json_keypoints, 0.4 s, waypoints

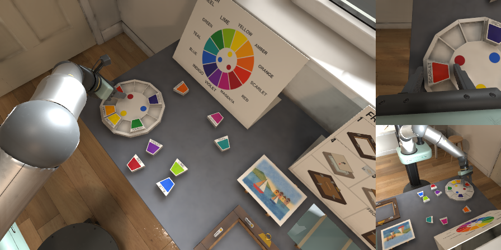R 589 334 33, 49 5 -87, 10 -100 0, 58. Camera 457 -178 771, 29 30 -91, 76 -65 3
{"arm": {"points": [529.7, 328.3, 137.5, 584.9, 373.1, 33.2, 592.6, 295.1, 33.2]}}

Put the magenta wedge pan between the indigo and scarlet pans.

{"arm": {"points": [533.2, 311.1, 159.4, 592.0, 361.0, 59.5, 598.8, 283.0, 55.2]}}
